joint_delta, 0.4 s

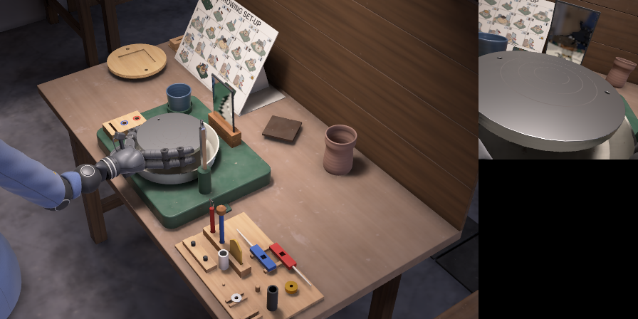R joints 15 75 -76 95 55 2 150, 683 -617 891, 98 16 -6, 17 -97 19, 152, tips 0 -120 154, 15 119 160, -15 119 160. Torso joints 842. Base. Camera 36 -1980 2106, 41 63 -65, 84 -55 0

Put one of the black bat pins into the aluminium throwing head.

R494508502515500496527500t500501502i500500500m500500499 B500500500
